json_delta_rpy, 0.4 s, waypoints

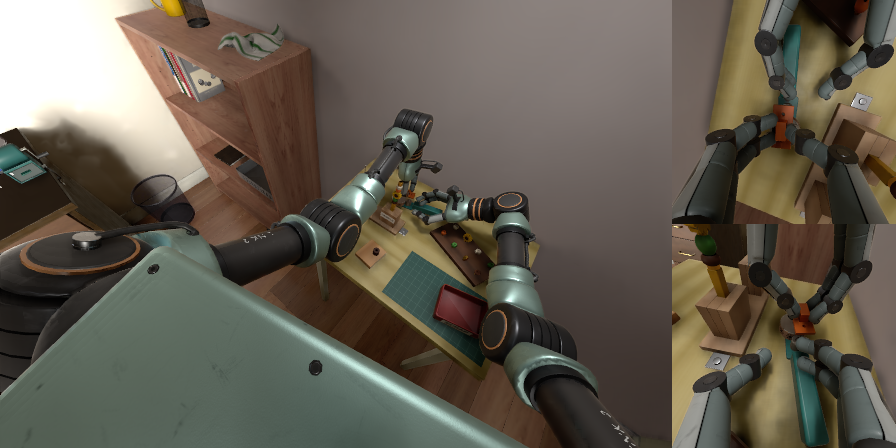R 640 10 42, 12 83 -55, 99 -4 16, 27, tips 0 -22 145, 12 21 147, -12 22 145. L 661 64 68, 13 -15 -98, -99 -4 -13, 6, tips 0 9 145, 12 -14 147, -12 -15 147. Base. Camera 110 32 632, 50 25 -83, 45 -89 0

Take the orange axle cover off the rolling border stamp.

{"right": {"position": {"x": -0.2, "y": -1.2, "z": -1.4}, "rotation": {"roll": -1.1, "pitch": 3.3, "yaw": -0.2}, "grip": 0.22, "thumb": {"thumb_x": 0.0, "thumb_y": 0.1, "thumb_z": -0.2}, "index": {"index_x": 0.0, "index_y": 0.8, "index_z": -0.3}, "middle": {"middle_x": 0.0, "middle_y": -0.2, "middle_z": 3.4}}, "left": {"position": {"x": 0.6, "y": 0.0, "z": 3.2}, "rotation": {"roll": 0.0, "pitch": 0.3, "yaw": 0.0}, "grip": 0.00, "thumb": {"thumb_x": 0.0, "thumb_y": -21.9, "thumb_z": -12.0}, "index": {"index_x": 0.0, "index_y": 20.0, "index_z": -8.7}, "middle": {"middle_x": 0.0, "middle_y": 18.5, "middle_z": -8.0}}, "base": {"forward": 0.1, "left": -0.2, "turn_left": 0.0}}
